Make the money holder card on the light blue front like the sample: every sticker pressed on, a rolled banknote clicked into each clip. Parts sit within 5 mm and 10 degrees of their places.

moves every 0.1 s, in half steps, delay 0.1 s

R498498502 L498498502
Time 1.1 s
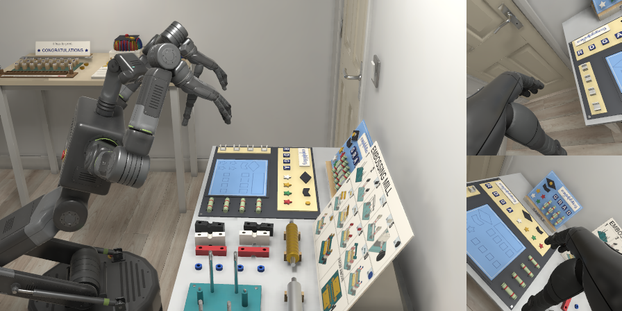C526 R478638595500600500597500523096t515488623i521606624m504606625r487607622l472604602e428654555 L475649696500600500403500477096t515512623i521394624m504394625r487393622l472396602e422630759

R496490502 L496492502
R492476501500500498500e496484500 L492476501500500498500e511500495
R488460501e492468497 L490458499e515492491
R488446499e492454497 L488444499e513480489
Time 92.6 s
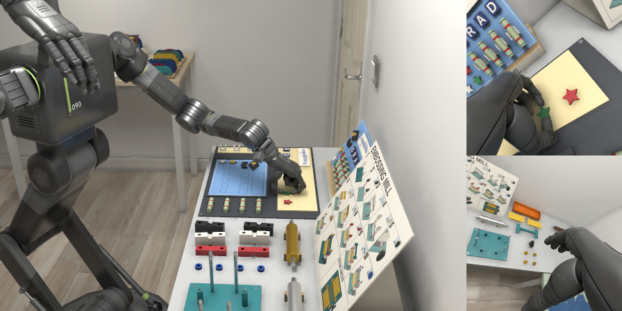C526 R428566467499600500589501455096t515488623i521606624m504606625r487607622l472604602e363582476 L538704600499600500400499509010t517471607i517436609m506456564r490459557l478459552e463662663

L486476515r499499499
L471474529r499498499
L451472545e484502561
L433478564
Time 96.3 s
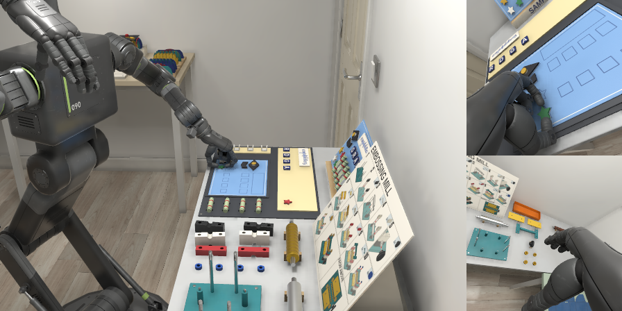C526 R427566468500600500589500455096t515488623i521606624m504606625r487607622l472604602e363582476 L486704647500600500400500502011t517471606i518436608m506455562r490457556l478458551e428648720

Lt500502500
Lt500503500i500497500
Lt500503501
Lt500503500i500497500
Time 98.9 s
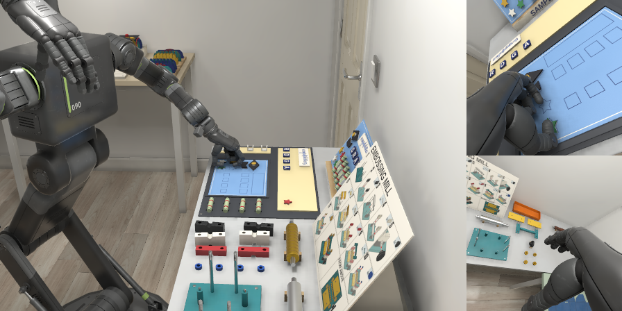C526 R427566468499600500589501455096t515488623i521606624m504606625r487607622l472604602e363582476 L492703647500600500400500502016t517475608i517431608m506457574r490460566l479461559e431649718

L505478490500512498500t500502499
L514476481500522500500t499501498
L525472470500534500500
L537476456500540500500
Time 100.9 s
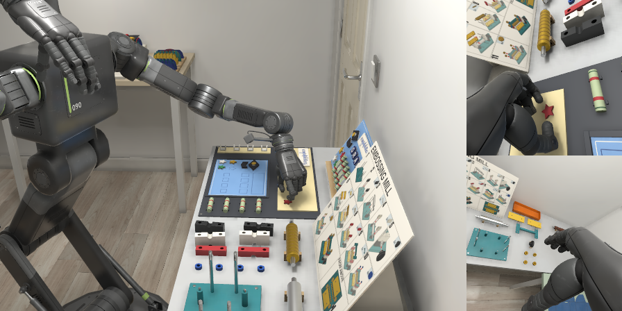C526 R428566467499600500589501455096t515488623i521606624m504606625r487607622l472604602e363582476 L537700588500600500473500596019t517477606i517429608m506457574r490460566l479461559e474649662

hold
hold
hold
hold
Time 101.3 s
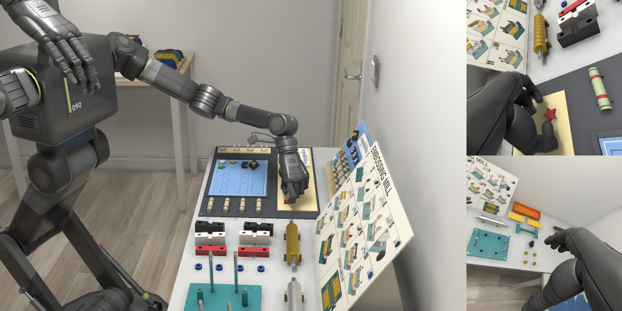C526 R428566467499600500589501455096t515488623i521606624m504606625r487607622l472604602e363582476 L537700587501600500477500597019t517477606i517429608m506457574r490460566l479461559e475648661

hold
hold
L498498502
L496496504
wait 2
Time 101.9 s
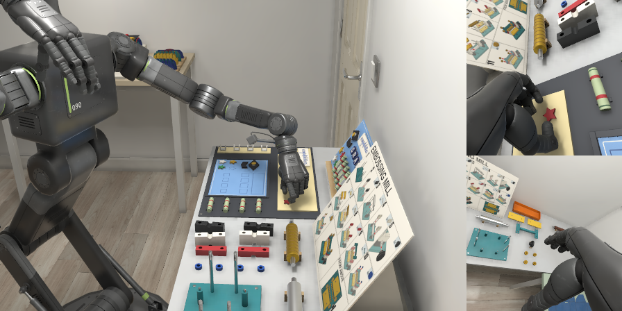C526 R428566467499600500589501455096t515488623i521606624m504606625r487607622l472604602e363582476 L537700587501600500477500597019t517477606i517429608m506457574r490460566l479461559e475648661

hold
L500506502500500502500
L500514500
L500518500
L498516502
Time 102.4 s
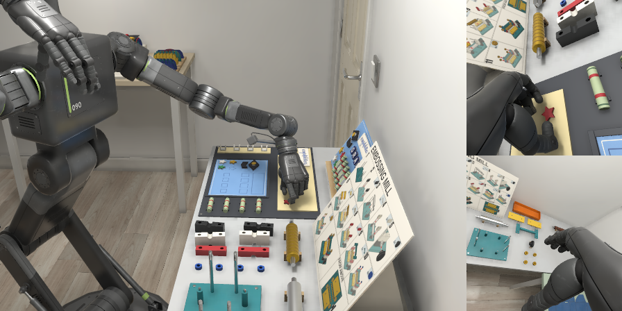C526 R428566467499600500589501455096t515488623i521606624m504606625r487607622l472604602e363582476 L537702587500600500477500597019t517477606i517429608m506457574r490460566l479461559e474649660

L498512504
L500506504
L500502502
hold
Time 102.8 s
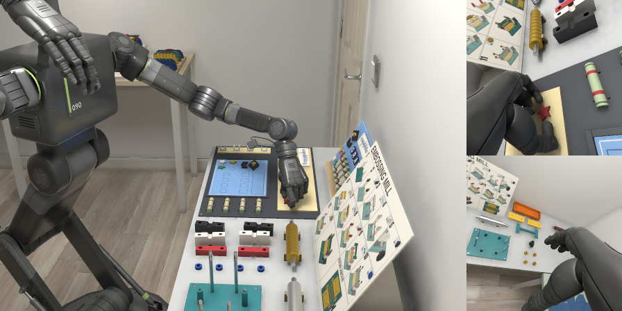C526 R428566467499600500589501455096t515488623i521606624m504606625r487607622l472604602e363582476 L537704587500600500477500597019t517477606i517429608m506457574r490460566l479461559e474650659

hold
Lt501495500i501505500
hold
Li500505500
Lt500498500i500501499
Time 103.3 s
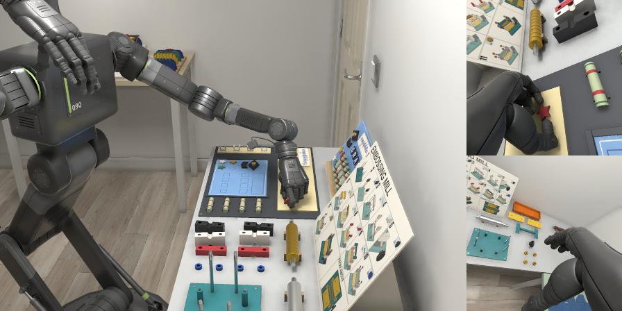C526 R428566467499600500589501455096t515488623i521606624m504606625r487607622l472604602e363582476 L537704587500600500477500597013t517473606i518433608m506457574r490460566l479461559e474650659

Lt500499500
Lt500498500
Lt500497500
Lt500496500
hold
Lt500498499i500504499m500500499r500500499
Lm500500498r500499498l500500498
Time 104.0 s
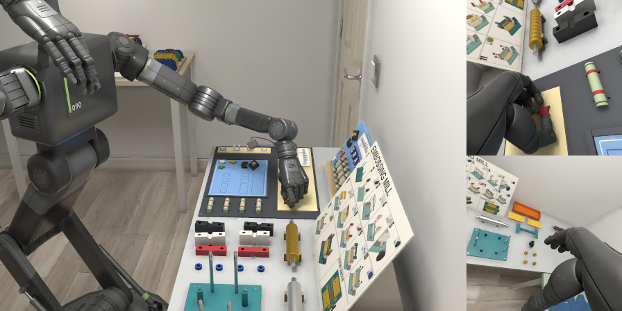C526 R428566467499600500589501455096t515488623i521606624m504606625r487607622l472604602e363582476 L537704587500600500477500597010t517470606i517434607m506457572r490460564l479461558e474650659

Lt500498498m500500497r500500497
Li501504499m500500497r500500497l500500498
Lr500499498l500499498
Lt501496498i501505498m500500498r500499498
Lt501495498m500499498r500499498l500499498
L500496504i501506498m500499498
L500494504t501494498m500500498r500499498l501500498
L500486502t501493497i501507497m500500498r500499498
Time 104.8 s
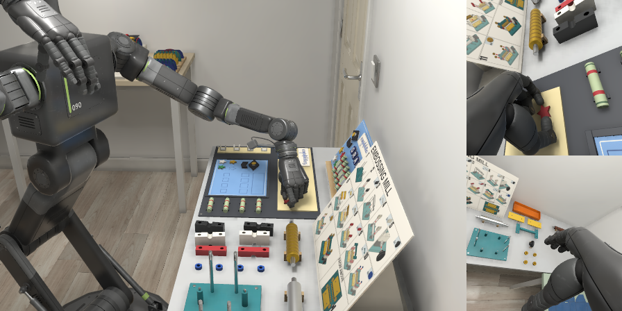C526 R428566467499600500589501455096t515488623i521606624m504606625r487607622l472604602e363582476 L537704587500600500477500597010t518470606i518434608m506456568r490459561l478460555e474650659

L498480504t500492497i501508497m500500498
L491476513m500500498r500500498l500499499
L481476528t500491496i501509496l500499499
L465474551t501490496i501510496m500499498r500499498l500499498
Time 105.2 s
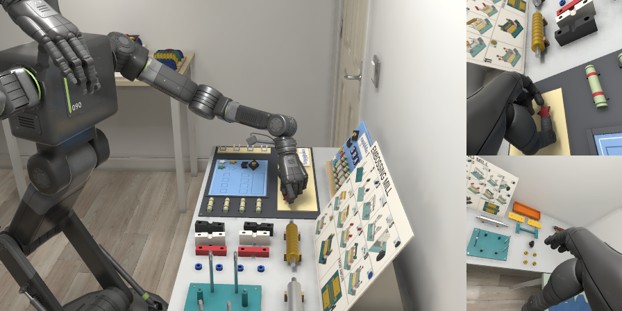C526 R428566467499600500589501455096t515488623i521606624m504606625r487607622l472604602e363582476 L536701588500600500477500597010t517470606i518434608m506456566r490458559l479459553e474649661

L450474571
L441482586t502489495i502511495m500499498r500499498
L434490596e460492613
L432496598
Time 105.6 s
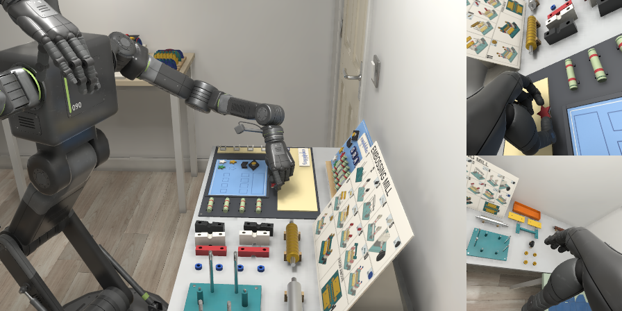C526 R428566467499600500589501455096t515488623i521606624m504606625r487607622l472604602e363582476 L525697605500600500477500597010t517470607i517435608m506455564r490457557l478458552e467650684

L432498596500502502500
L432500596
L434500598
L434504598
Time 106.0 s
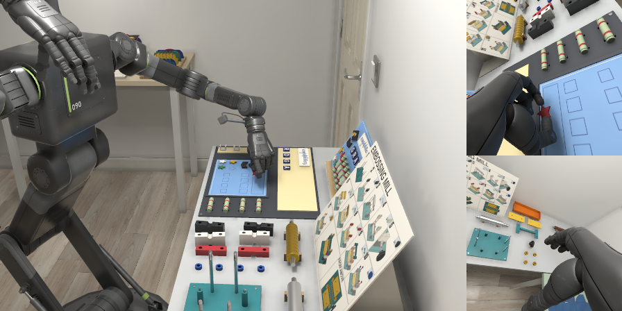C526 R428566467499600500589501455096t515488623i521606624m504606625r487607622l472604602e363582476 L513697621500600500477500597010t518470607i517435608m506455564r490457557l478458552e460646700

L434508594
L436514590
L441518582
L457518562
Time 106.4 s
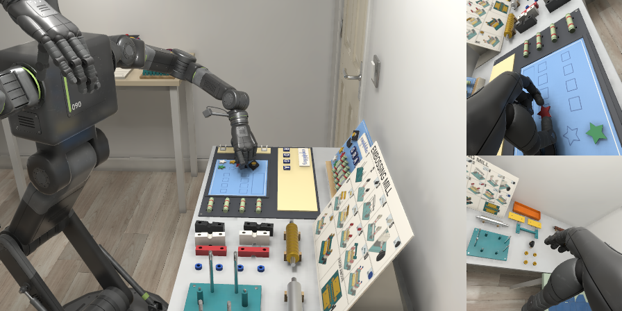C526 R428566468499600500589501455096t515488623i521606624m504606625r487607622l472604602e363582476 L500699639500600500477500597010t518470607i517435608m506455564r490457557l478458552e449633718

L472514539
L488508519
hold
hold
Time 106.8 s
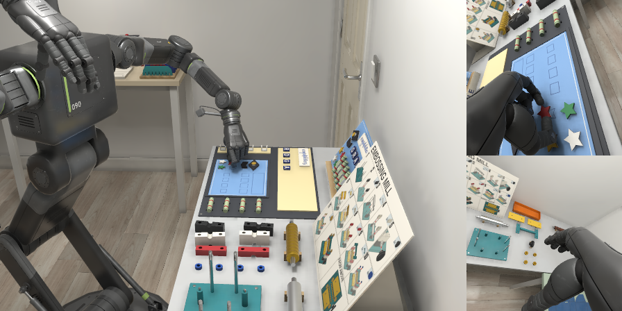C526 R427566468499600500589501455096t515488623i521606624m504606625r487607622l472604602e363582476 L495701647500600500477500597010t518470607i517435608m506455564r490457557l478458552e445623724

hold
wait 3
L500500498
hold
hold
